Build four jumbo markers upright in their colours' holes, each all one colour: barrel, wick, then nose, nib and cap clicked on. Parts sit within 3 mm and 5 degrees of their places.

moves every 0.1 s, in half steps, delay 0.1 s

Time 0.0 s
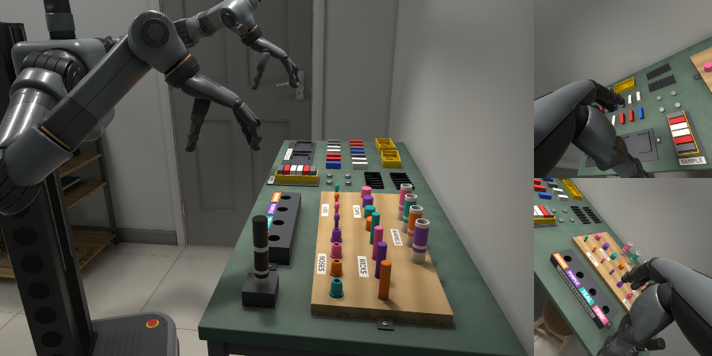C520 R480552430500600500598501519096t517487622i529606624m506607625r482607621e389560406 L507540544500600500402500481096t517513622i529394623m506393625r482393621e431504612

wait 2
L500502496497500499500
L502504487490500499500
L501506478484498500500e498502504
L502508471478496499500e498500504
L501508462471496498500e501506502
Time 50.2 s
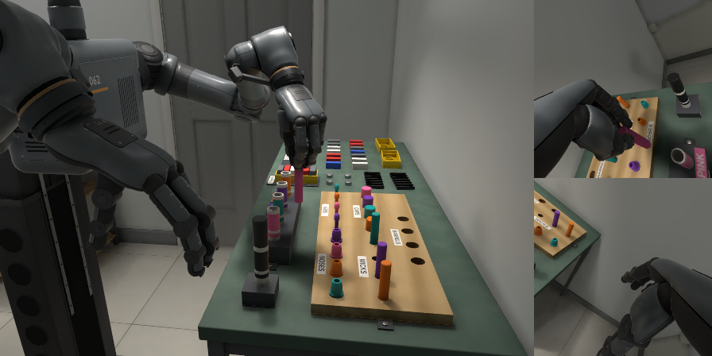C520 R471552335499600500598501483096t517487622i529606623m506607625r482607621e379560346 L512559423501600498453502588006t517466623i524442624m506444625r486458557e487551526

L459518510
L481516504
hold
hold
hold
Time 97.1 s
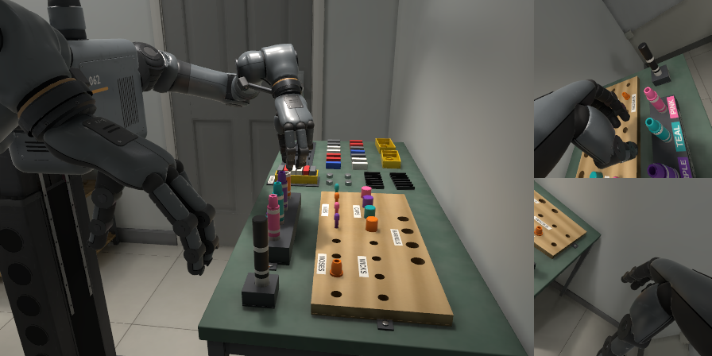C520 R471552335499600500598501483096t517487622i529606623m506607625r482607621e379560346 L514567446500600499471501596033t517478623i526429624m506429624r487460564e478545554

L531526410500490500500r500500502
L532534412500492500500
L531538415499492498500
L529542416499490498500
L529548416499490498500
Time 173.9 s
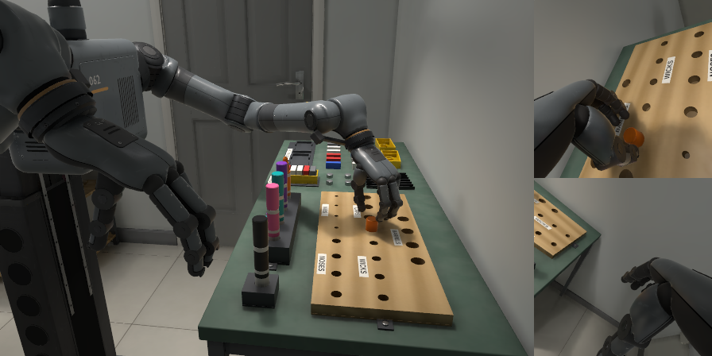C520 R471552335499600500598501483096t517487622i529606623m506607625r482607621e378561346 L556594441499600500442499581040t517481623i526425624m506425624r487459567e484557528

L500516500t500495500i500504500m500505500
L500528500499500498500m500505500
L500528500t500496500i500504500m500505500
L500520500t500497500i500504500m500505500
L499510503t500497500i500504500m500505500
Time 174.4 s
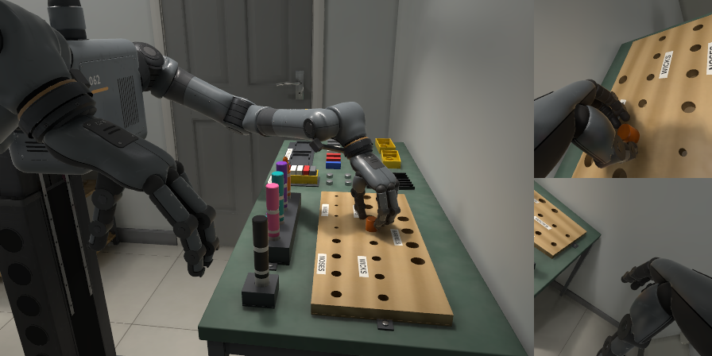C520 R471552335499600500598501483096t517487622i529606623m506607625r482607621e378561346 L555599441500600500442500581030t517477623i526430624m506431624r487459567e482559528

L499504503t500497500i500504500m500505500
L500502500t500497500i500504500m500505500
Lt500496500i500504500m500505500
Li500504500m500499500
L500498500t500501500i500504500
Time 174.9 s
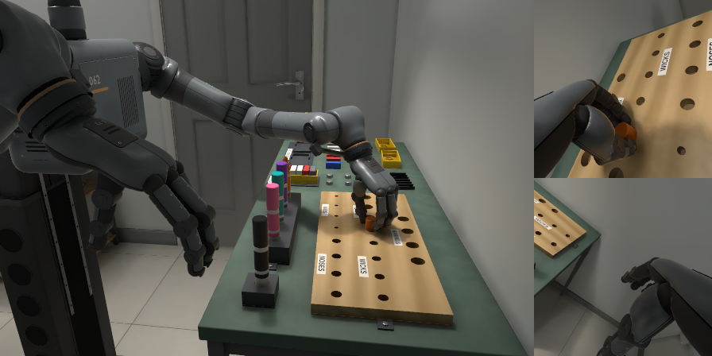C520 R471552335499600500598501483096t517487622i529606623m506607625r482607621e378561346 L556601441500600500442500581020t517473623i525436624m506437625r487459567e482560527

L498488501t501494499i500502500m500505499r500500499
L498476501t502482495i499507497m500511496r500500497
L500462500t502480494
L497450502500502500500t502480494i499509497m500510496r500500497
L481440516500506500500t502479493m500511495r500500497
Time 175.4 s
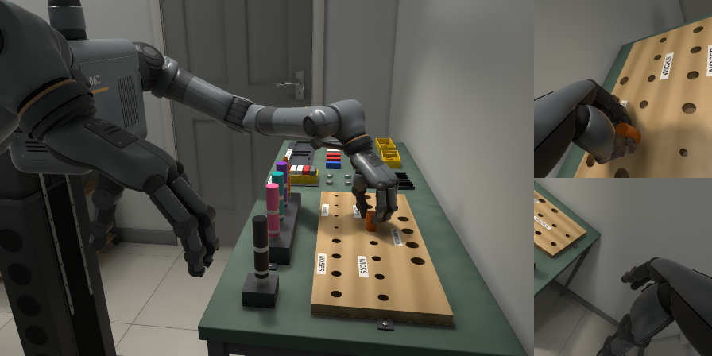C520 R471552335499600500598501483096t517487622i529606623m506607625r482607621e378561346 L555596441500600500442500581016t517471623i525437624m506438625r487459565e483558528

L464436530500512500500i499510497r500500497
L451432540500516500500t502478492r500500497
L446432546500516500500t502475491i499512496m500513494r500500497
L440434549499516503500t503472489i499514495m500515493
L437438551499518503500t503471488r500499497
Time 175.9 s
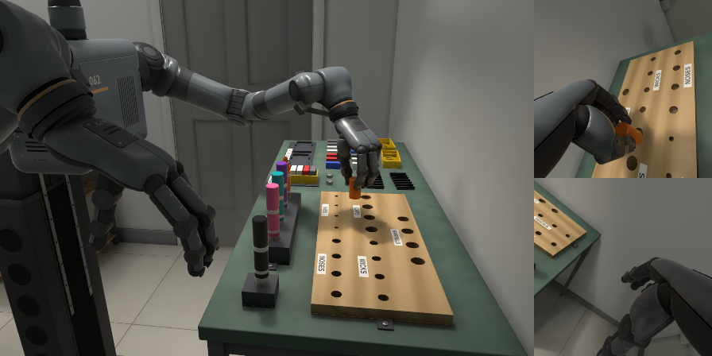C520 R471552335499600500598501483096t517487622i529606623m506607625r482607621e378561346 L546578449501600499451501587016t517470623i525437624m506438625r487459560e481555539

L435442554501518502500
L433448555501516502500m500516492
L429454557499516503500r500499499
L426464559499518503500
L427478561500518500500
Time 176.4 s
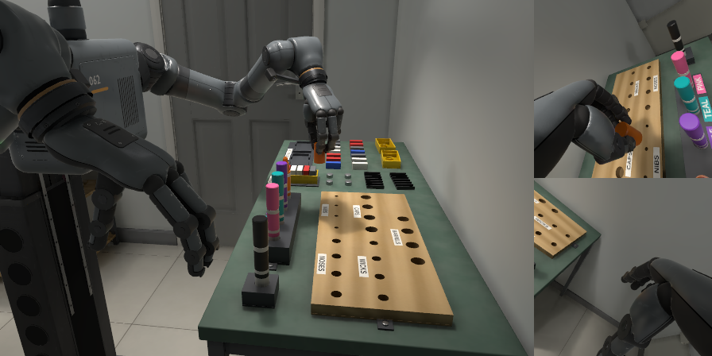C520 R471552335499600500598501483096t517487622i529606623m506607625r482607621e378561346 L528563464500600499465502594015t517469623i525437624m506438625r487458557e474551555

L431494556501516502500
L446508543499512503500
L464514530499508503500e463498531
L483510515501504502500
Lt502478492i499511496m500513494r500499500
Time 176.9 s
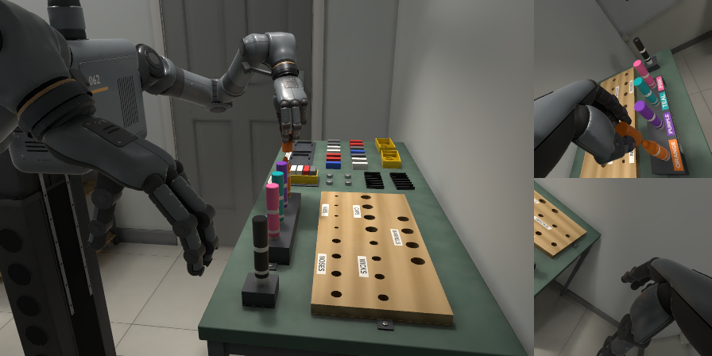C520 R471552335499600500598501483096t517487622i529606623m506607625r482607621e378560346 L512561477500600498477502597015t517469623i525437624m506438625r486458556e461550569

Lt502481494i499510497m500512495
hold
L501502502t502477492i499512496m500513494
L501508502t503472489i499513495m500515493
L500514500i499514495
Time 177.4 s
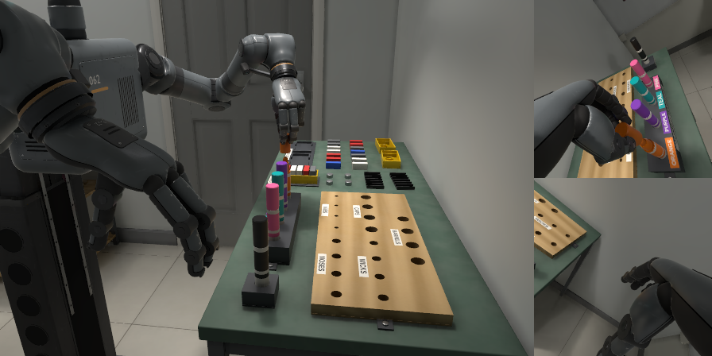C520 R471552335499600500598501483096t517487622i529606623m506607625r482607621e378560346 L511562478500600498478502597016t517470623i525438624m506438625r486457556e461550569

L500526500502500499500
L498536501
L498540501
L500540500
L500540500
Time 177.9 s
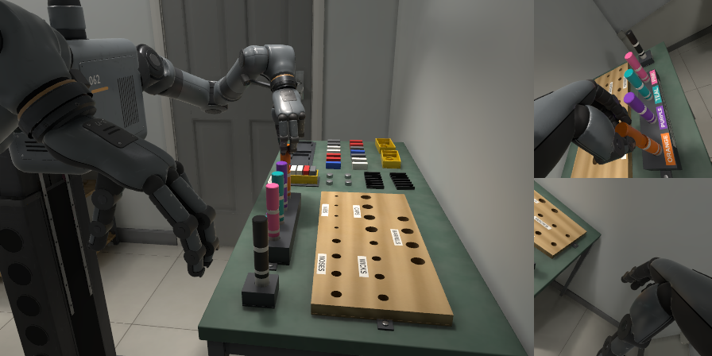C520 R471552335499600500598501483096t517487622i529606623m506607625r482607621e378560346 L511570478500600499478501597015t517470623i525438624m506438625r486457556e458552570

L500536500
L501532502
L499538503t504468486i499515494m500517492
L502538503501500502500t505464483i499517493m500519491
Lt506460480i498519492m500520490
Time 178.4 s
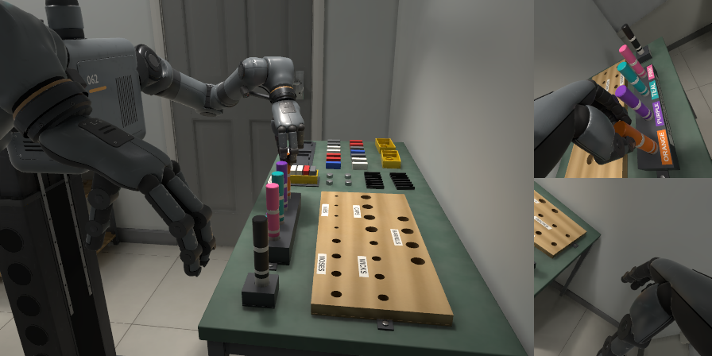C520 R470552335500600500598500482096t517487622i529606623m506607625r482607621e378560346 L511576477502600498478502597015t517470623i525438624m506439624r486457556e456555570

L500514504
L499502503
L501496502
L501492502
L498492501t505463482i499518493m500519490
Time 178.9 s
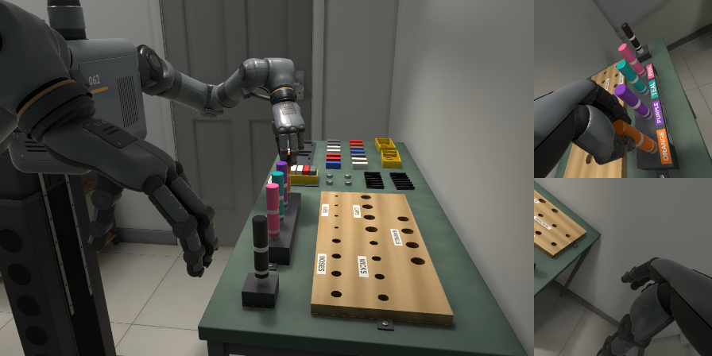C520 R471552335499600500598501483096t517487622i529606623m506607625r482607621e378561346 L511576477501600498478502597015t516470623i525438624m506439624r486457556e456555570

L498494501t504469487i499514495m500516493r500500499
Lt504472488i499513495m500515493
hold
L500500500t503478492i499510497m500511495
L500502500t501492498i500504499m500504498
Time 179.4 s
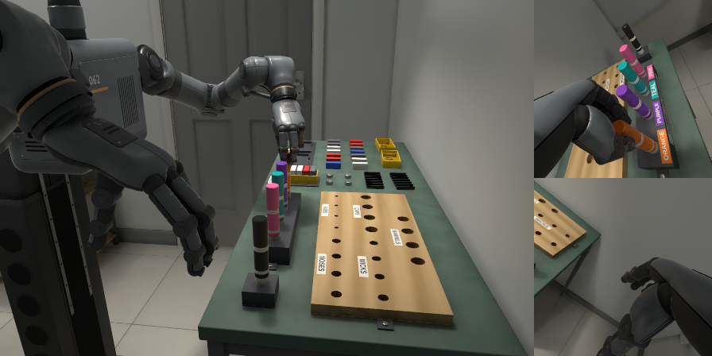C520 R471552335499600500598501483096t517487622i529606623m506607625r482607621e378560346 L511575478501600499478502597015t517470623i525437624m506439624r486457555e456554570

L498506501t500501500i500499500m500499500
L500504500i500499500m500499500
L500496500t500501500i500498500m500498500
L500480500t500501500i500498500m500498500
L498462501t500506500i501494500m500494500r500501502
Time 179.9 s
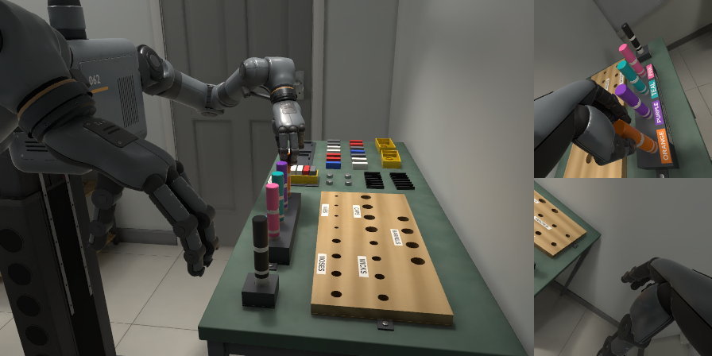C520 R471552335499600500598501483096t517487622i529606623m506607625r482607621e378560346 L511575478501600499478502597020t517472623i525435624m506436625r486457555e456554570

L492442502t500511500i501489500m500489500r500501505
L485430506t500514500i501484500m500485500r500500506
L466424517t500515500i502482500m500483500r500501505
L451428526t500512500m500487500r500501505
L458454522i500495500m500493500r500501504
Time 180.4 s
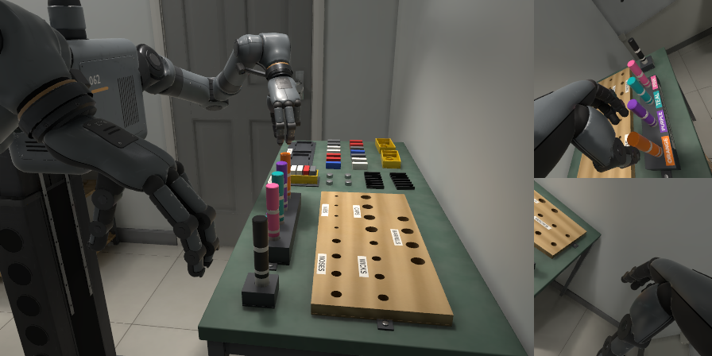C520 R471552335499600500598501483096t517487622i529606623m506607625r482607621e378560346 L508559480501600499478502597052t516487623i527417624m506419625r487458562e458549572

L473480513r500501504
L482492508r500501502
L484492509
L482492508
L480492509
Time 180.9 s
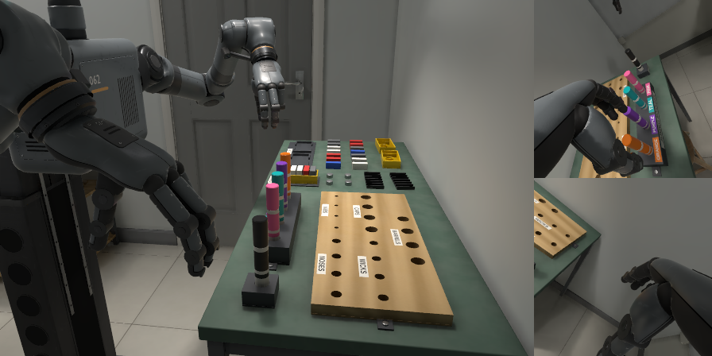C520 R471552335499600500598501483096t517487622i529606623m506607625r482607621e378560346 L500552484501600499478502597066t516494623i527412624m506413625r487460567e454547575

L482490513e477462525
L482490513e453384551
Re500500500 L484492512e432330551
L481492511e426328527
L479494508e438368504
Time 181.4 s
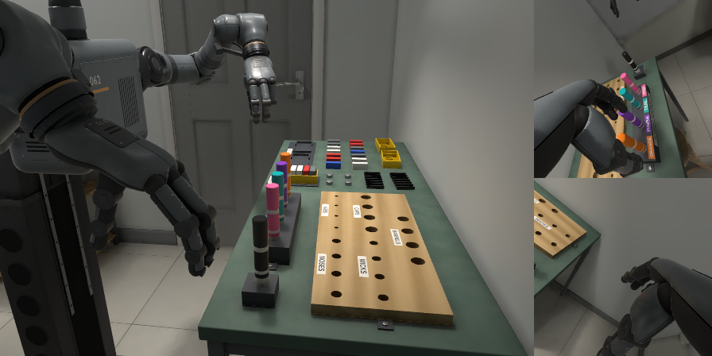C520 R471552335499600500598501483096t517487622i529606623m506607625r482607621e379561346 L495550487501600499477501597066t516495623i527412624m506413625r487460567e444525584

L479496503e456424496
L483498503e475464494
hold
hold
hold
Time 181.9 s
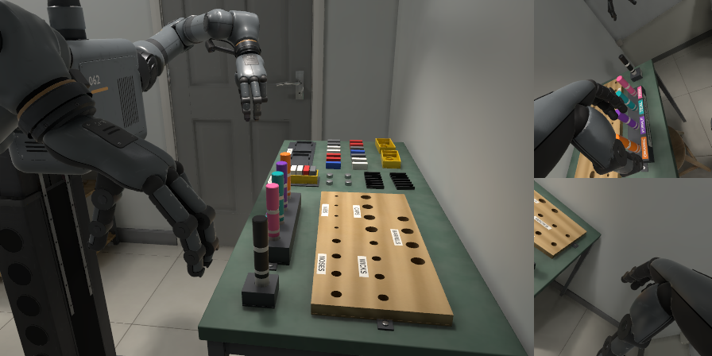C520 R471552335499600500598501483096t517487622i529606623m506607625r482607621e378561346 L490549489501600499477502597066t516495623i527412624m506413625r487460567e433505584

hold
hold
hold
hold
hold
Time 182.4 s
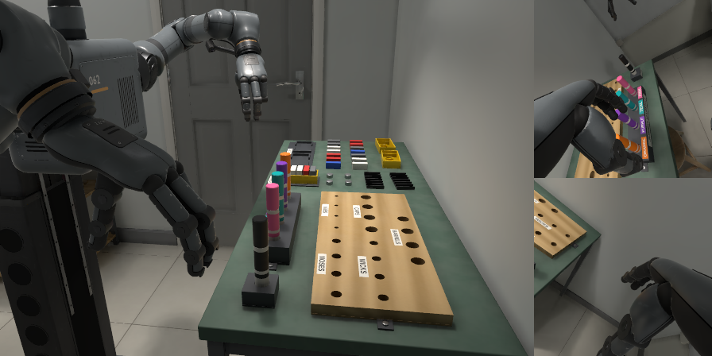C520 R471552335499600500598501483096t517487622i529606623m506607625r482607621e378561346 L490549489501600499477502597066t516495623i527412624m506413625r487460567e433505584

hold
hold
hold
hold
hold
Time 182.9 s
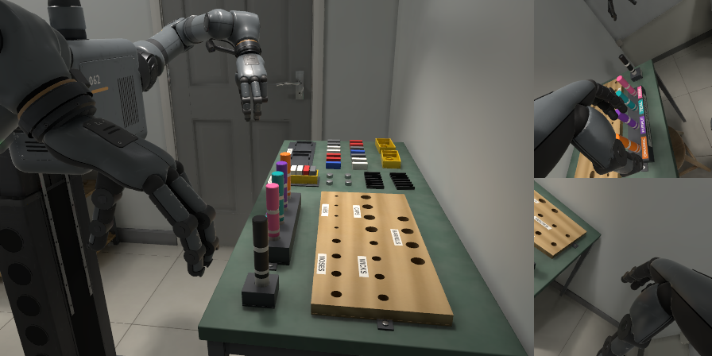C520 R471552335499600500598501483096t517487622i529606623m506607625r482607621e378561346 L490549489501600499477502597066t516495623i527412624m506413625r487460567e433505584

done
